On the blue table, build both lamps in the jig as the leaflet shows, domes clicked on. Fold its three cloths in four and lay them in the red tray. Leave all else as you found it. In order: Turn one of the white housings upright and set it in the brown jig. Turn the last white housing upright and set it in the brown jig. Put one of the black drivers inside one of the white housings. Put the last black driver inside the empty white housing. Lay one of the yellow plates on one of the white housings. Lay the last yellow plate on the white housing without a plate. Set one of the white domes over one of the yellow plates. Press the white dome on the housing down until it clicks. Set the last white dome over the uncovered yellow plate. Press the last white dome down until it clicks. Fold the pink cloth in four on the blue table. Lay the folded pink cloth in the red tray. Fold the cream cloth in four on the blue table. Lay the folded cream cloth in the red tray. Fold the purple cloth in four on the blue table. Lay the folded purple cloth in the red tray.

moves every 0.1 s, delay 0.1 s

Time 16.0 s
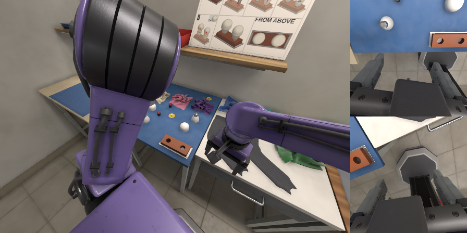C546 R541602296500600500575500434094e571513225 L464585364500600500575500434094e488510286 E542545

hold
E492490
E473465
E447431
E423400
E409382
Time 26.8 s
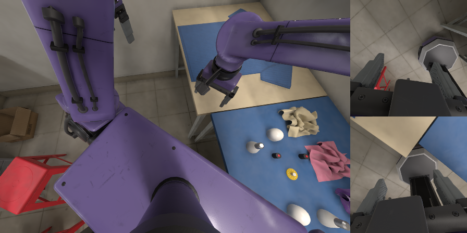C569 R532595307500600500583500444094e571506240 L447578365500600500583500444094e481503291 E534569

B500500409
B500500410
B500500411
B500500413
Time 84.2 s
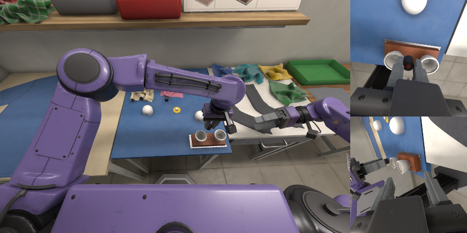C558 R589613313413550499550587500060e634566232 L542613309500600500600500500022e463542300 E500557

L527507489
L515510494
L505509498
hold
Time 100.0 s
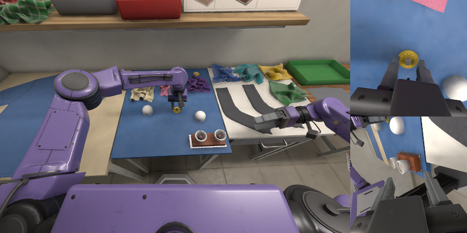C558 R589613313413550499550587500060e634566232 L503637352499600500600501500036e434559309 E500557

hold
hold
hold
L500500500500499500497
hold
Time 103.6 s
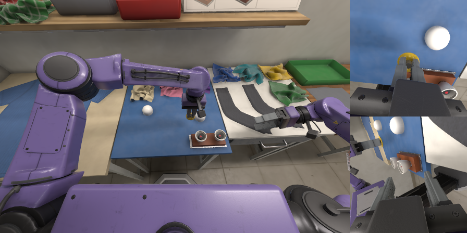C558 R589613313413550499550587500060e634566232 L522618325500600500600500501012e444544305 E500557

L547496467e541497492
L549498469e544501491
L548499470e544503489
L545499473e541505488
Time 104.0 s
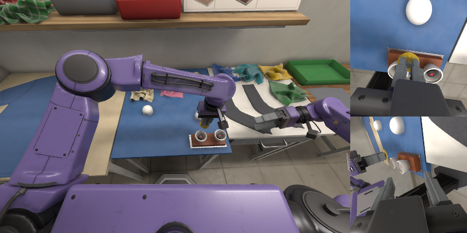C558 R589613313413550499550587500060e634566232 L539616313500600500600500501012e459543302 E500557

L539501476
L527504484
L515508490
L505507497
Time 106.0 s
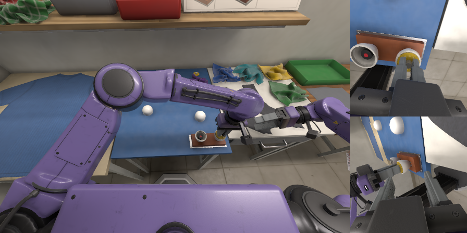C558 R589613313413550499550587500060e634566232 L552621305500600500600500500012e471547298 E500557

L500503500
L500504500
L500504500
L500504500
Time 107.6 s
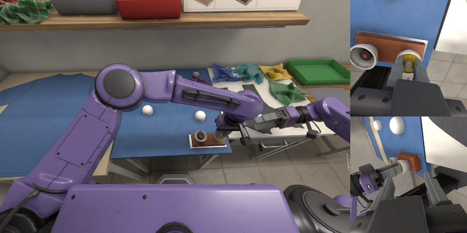C558 R589613313413550499550587500060e634566232 L552623305499600501600501501024e471547298 E500557

L499493500499500499500
L497487500499500499540e493496502
L489482503499500499540e486492504
L479482505499500500540e476491507
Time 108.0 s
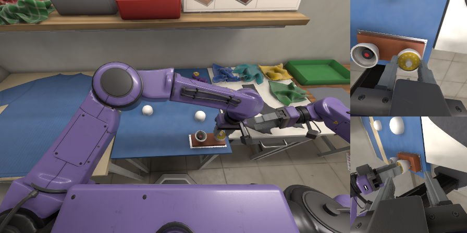C558 R589613313413550500550587500060e634566232 L551620306500600500600500501064e469545299 E500557

L464487509500500500521e464488510
L452492512e454488511
L445496515e448489510
L444498518e447493508
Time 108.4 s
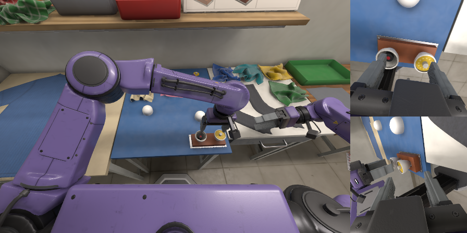C558 R589613313413550499550587500060e634566232 L537616309501600500600499501085e455541302 E500557

L445499522e449497506
L446501525e451500504
L447501527e452503502
L447502528e453504500
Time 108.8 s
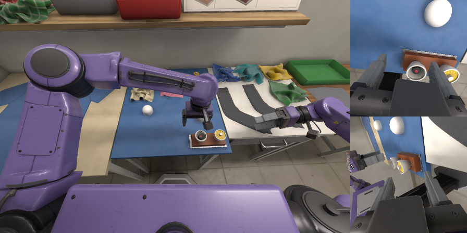C558 R589613313413550500550587500060e634566232 L518616317501600500600499501085e437541304 E500557

L447502528e455507498
L447502528
L447502528
L447501528e460507491
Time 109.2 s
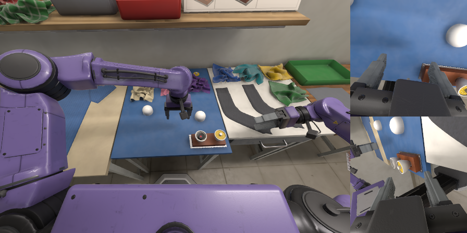C558 R589613313413550499550587500060e634566232 L499617327501600500600499501085e421543302 E500557

L448501528e462509490
L448502527e463511489
L448502527e467510488
L449501527e470510488
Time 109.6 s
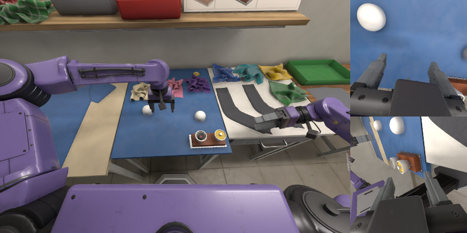C558 R589613313413550499550587500060e634566232 L481617337501600500600499500085e407546298 E500557

L453501526e475509489
L458501523e480508491
L467501518e485505492
L475500513e490505495
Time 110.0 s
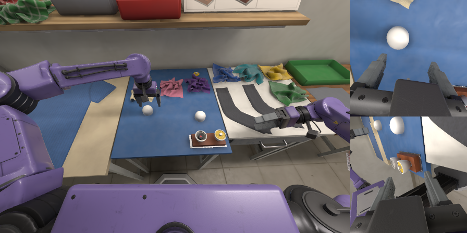C558 R589613313413550500550587500060e634566232 L465618345501600500600499501085e399550295 E500557

L486500507
hold
hold
hold
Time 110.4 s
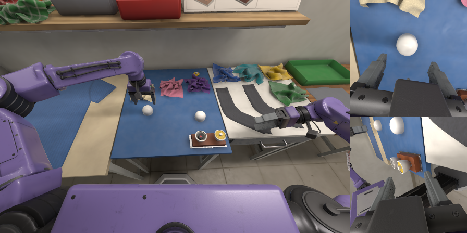C558 R589613313413550499550587500060e634566232 L462617347500600500600500501085e398550294 E500557

hold
B501500506
B503500517
L500500500 B505500532
R498500502 L499501500 B506500545
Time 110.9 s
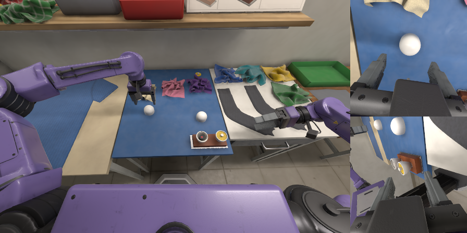C558 R589613313413550500550587500060e634566232 L462617347500600500600500501085e397550294 E500557

L498501500 B508500556
B510501565
B511501573
R499500501 L499500500 B511501579
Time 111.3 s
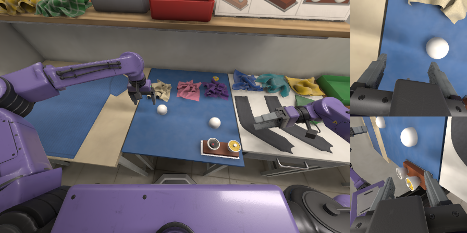C558 R588613313413550500550587500060e635566228 L461617347500600500600500501085e399550296 E500557

B512501581
B513501583
B512501582
B511501579
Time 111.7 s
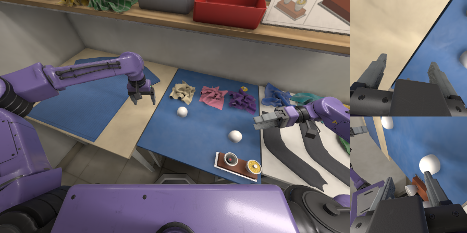C558 R588613313413550499550587500060e634566232 L461618347500600500600500501085e397550293 E500557

B511501573
B510501565
B508501555
R501500499 B506500544
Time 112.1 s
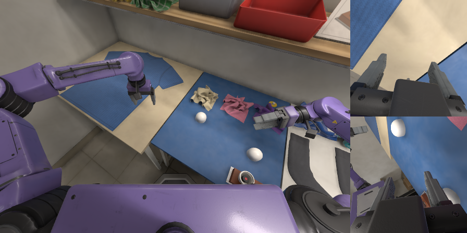C558 R588613313413550499550587500060e635566232 L461618347501600500600499501085e397550293 E500557

L501499500 B505500532
B503500519
R501500499
L502500500
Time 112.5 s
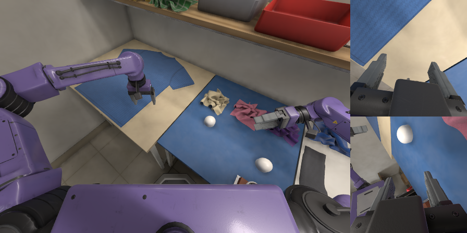C558 R588613313413550499550587500060e635566232 L462618347501600500600499501085e398550293 E500557

hold
hold
R500500500
hold
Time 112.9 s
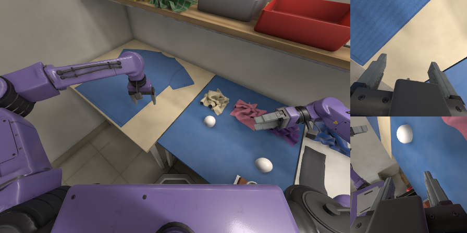C558 R589613313413550499550587500060e634566232 L462617347500600500600500501085e398550294 E500557

hold
R504501502500501498496
R509502505499503496500
R517503509498505492496
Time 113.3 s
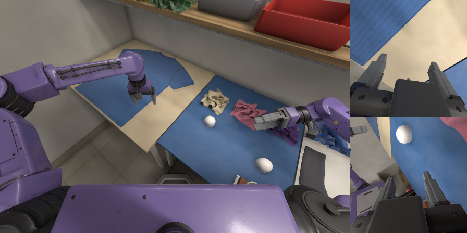C558 R590613314414552500552586499056e634566232 L462617347500600500600500501085e398550294 E500557

R523504511497506489500
R530505514497508486496
R534507516496509485500
R536507517496510484496
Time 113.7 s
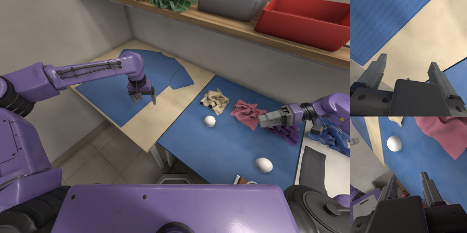C558 R598615317422562505562578493048e634566232 L462617347500600500600500501085e398550294 E500557

R537507518496510483500
R537507518496510482496
R538507518496510482500
R538506517496510483496
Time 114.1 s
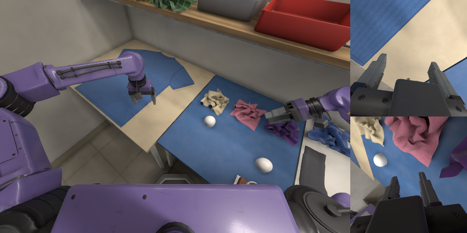C558 R613618325439579510576562479040e635567236 L462617347500600500600500501085e398550294 E500557

R538506517496510483500
R538506517496510483496
R538506517496510482500
R538506517496510483500
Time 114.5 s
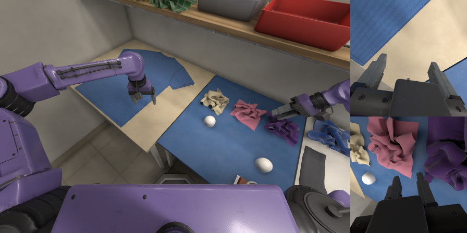C558 R626620331458590512583544467032e635569241 L462617347500600500600500501085e398550294 E500557

R539506517496510483500
R540507518495510484500
R542507520494510484500
R544508523493511485497
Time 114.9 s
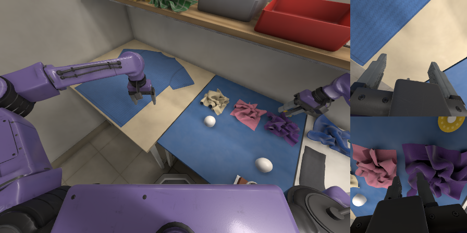C558 R640622337477597510585525454032e634572250 L462617347500600500600500501085e398550294 E500557

R545509524493512485500e490513543
R543509523493512487500e487513544
R538508520493510488500
R529506516494508491500
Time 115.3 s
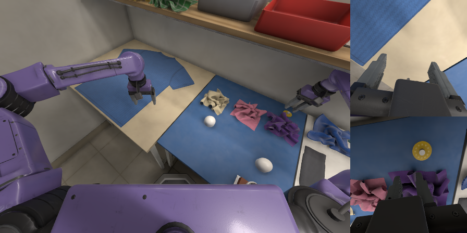C558 R655625345493600503581508441029e630576265 L462618347500600500600500501085e398550294 E500557

R521504512496505493500
R512502506498503495500
hold
hold
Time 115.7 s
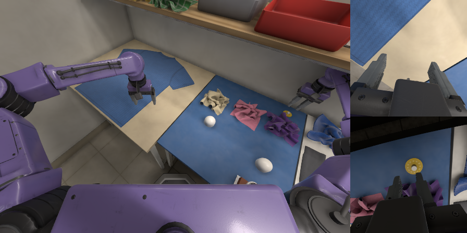C558 R661626348500600500578500437029e626577272 L462618347500600500600500501085e398550294 E500557

R500500500
hold
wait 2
R502503499
R504508498
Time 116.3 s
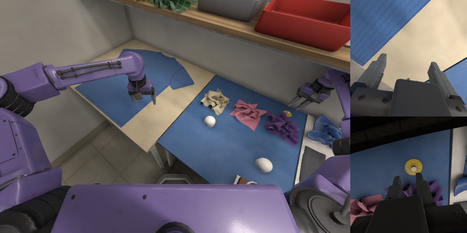C558 R661626348500600500578500437029e626577272 L462618347500600500600500501085e398550294 E500557

R507514496
R507519496
R506522496
R504523498
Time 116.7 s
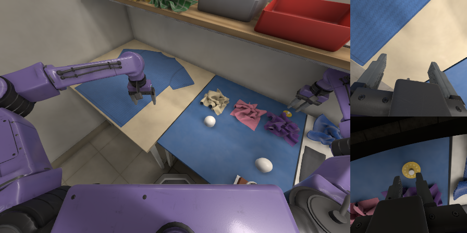C558 R663631347500600500578500437029e626578271 L462618347500600500600500501085e398550294 E500557

R502521499
R500516500
R500509500
hold
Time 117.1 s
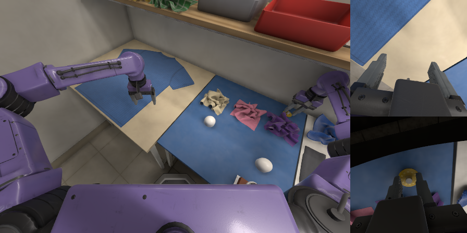C558 R664638347500600500578500437029e626580272 L462618347500600500600500501085e398550294 E500557

hold
hold
R499500500500500500497
hold
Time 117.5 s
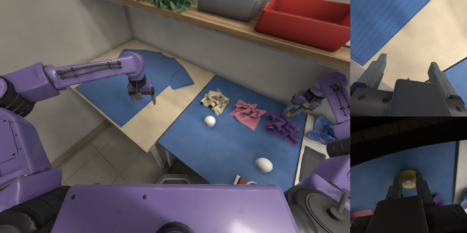C558 R664639347500600500578500437026e626580272 L462618347500600500600500501085e398550294 E500557

R500500500500500500497
hold
R500499500500500500497
hold
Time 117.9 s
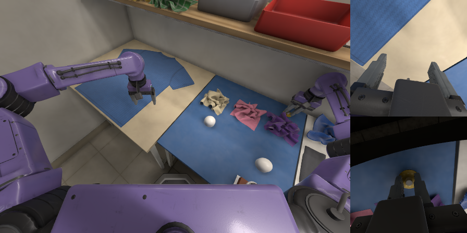C558 R664639347500600500578500437020e626580272 L462618347500600500600500501085e398550294 E500557

R500500500500500500497
R500500500
R500500500500500500497
hold
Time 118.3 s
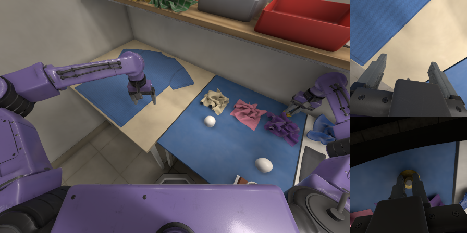C558 R664639347500600500578500437014e626580272 L462618347500600500600500501085e398550294 E500557

R500500500500500500497
hold
R500500500500500500497
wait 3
R500494500
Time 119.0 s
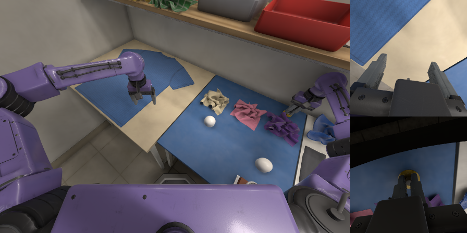C558 R664639347500600500578500437012e626580272 L462618347500600500600500501085e398550294 E500557

R499486499
R499475499
R498467498e503493497
R493465496500499500500e505493492
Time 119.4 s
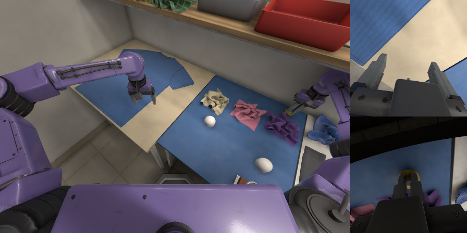C558 R664632346500600500578500437012e627578271 L462618347500600500600500501085e398550294 E500557

R484468494500496501500
R472478489500493501500
R461489485500489500500
R454497482500488500500
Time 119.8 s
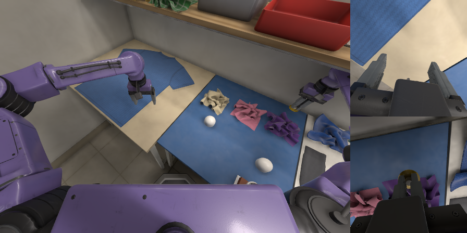C558 R656623343500600500582500443012e630575263 L462617347500600500600500501085e398550294 E500557

R451500481500487500500
R450500481499487501500
R450500481499487501500
R450500481499487501500
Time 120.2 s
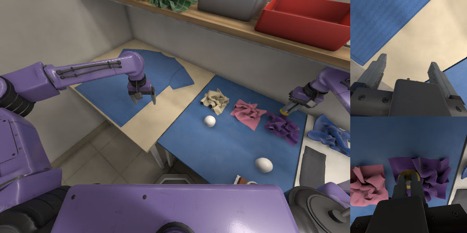C558 R639622337501600500590500456012e633573253 L462617347500600500600500501085e398550294 E500557

R451500481500487501500
R454499482500488501500
R460500484500489501500
R468500488499491501500
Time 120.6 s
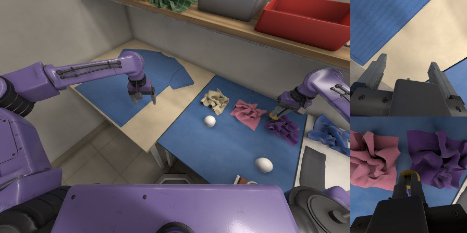C558 R623622330500600501595500470012e634571247 L462617347500600500600500501085e398550294 E500557

R477500491499494501500
R487500495
hold
hold
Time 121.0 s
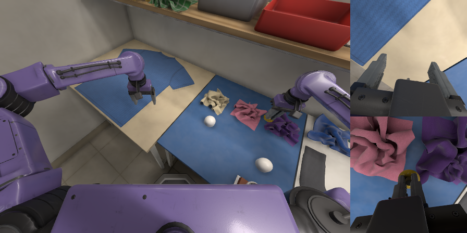C558 R617622328500600500597500475012e634571246 L462617347500600500600500501085e398550294 E500557

hold
hold
B499500494
B497500482
R500500500 B495500467
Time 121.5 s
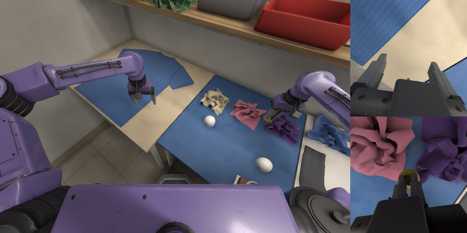C558 R617622328500600500597500475012e635571246 L462617347501600500600499501085e398550294 E500557

R501500499 L502499499 B493500454
R502500498 B492500443
B490501434
L501500500 B489501426
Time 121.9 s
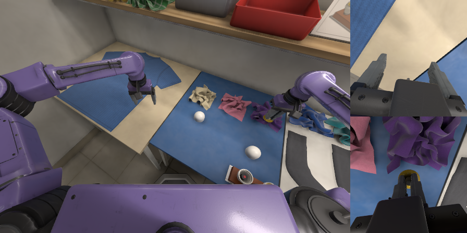C558 R617622328500600500597500475012e635571246 L462617347500600500600500501085e398550294 E500557

B487501421
B487501418
R500500499 B487501417
B488501419
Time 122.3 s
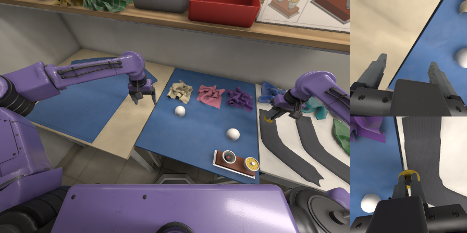C558 R617622328500600500597500475012e634571246 L462617347500600500600500501085e398550294 E500557

B488501423
B489501430
B490501438
R499499500 B492501449
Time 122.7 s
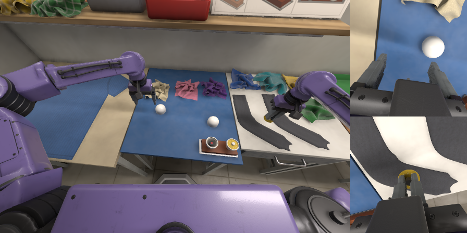C558 R617622328499600500597501475012e634571246 L462617347500600500600500501085e398550294 E500557

R499499501 B494500461
L498500500 B496500474
R498500502 B498500487
R498500502 L497500500
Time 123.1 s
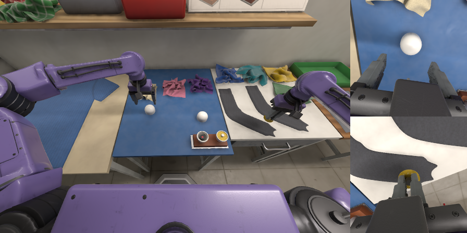C558 R617622328499600500597501475012e634571246 L462617347500600500600500501085e398550294 E500557

hold
hold
hold
hold
R494499498500499500500
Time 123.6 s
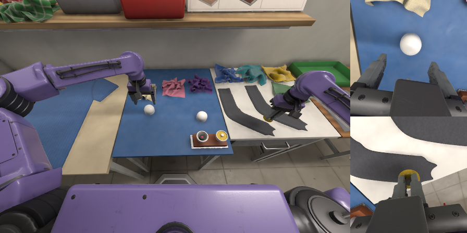C558 R617622328500600500597500475012e634571246 L462617347500600500600500501085e398550294 E500557

R486497497
R474495494500497500500
R465493493500496500500
R456491491500495500500
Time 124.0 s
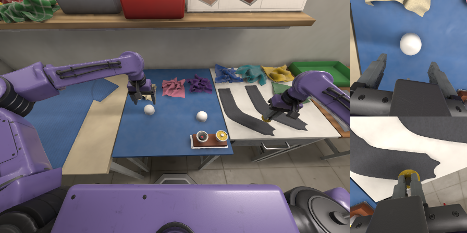C558 R611621327500600500597500477012e634571246 L462617347500600500600500501085e398550294 E500557

R450490489500495500500
R447490488500495500500
R445490488500494500500
R446490488500494500500
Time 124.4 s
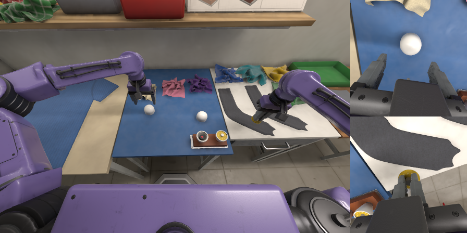C558 R596618324500600500598500482012e634571249 L462617347500600500600500501085e398550294 E500557

R445491487500494500500
R446494485499495500500
R446496484499496501500e491505528
R447498482500497501500e490507529
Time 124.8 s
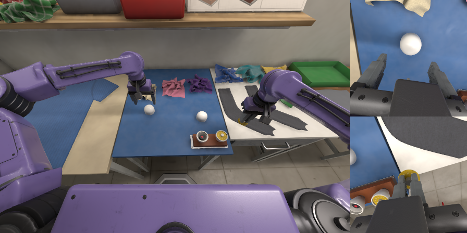C558 R575615318501600500599499490012e632572260 L462617347500600500600500501085e398550294 E500557

R447499482500497501500
R447500481500497500500
R447500481500497500500
R446500480500497500500
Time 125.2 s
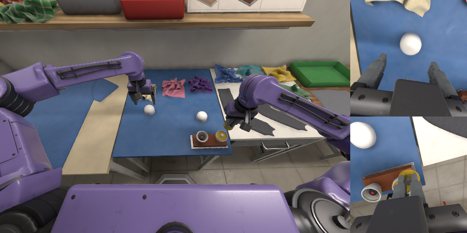C558 R558615313500600500600500493012e628574269 L462618347500600500600500501085e398550294 E500557

R447501481500497501500e474501541
R452503483500497501500e473502538
R460505487e474504532
R471508492500498501500
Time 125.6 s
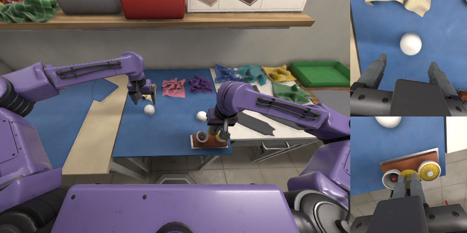C558 R538615305500600501600500497012e617574286 L462617347500600500600500501085e398550294 E500557

R481510496
R490509499
hold
hold
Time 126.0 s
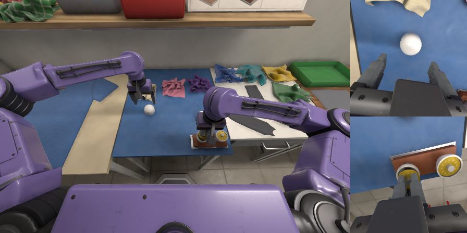C558 R531618304500600500600500499012e613575290 L462617347500600500600500501085e398550294 E500557

hold
R500504499499500500500
R500508499
R501508499
R501505500
